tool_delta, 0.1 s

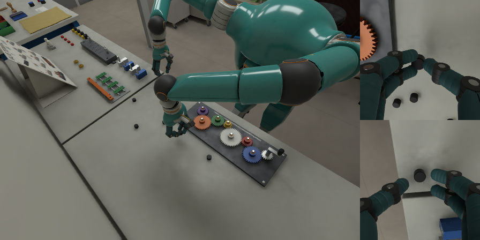R -145 601 772, -4 100 -5, -70 -7 -71, 28, tips 0 -23 146, 12 22 147, -12 21 147. L -61 582 392, 5 100 5, -70 7 -71, 6, tips 0 12 145, 12 -11 146, -12 -10 146. Base. Camera 639, -8 79 61, 99 10 0

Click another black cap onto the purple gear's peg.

R500500500500500500501t500500500i500500500m500500500 L546479492501500500494t500481490i500516493m500515493 B500500500
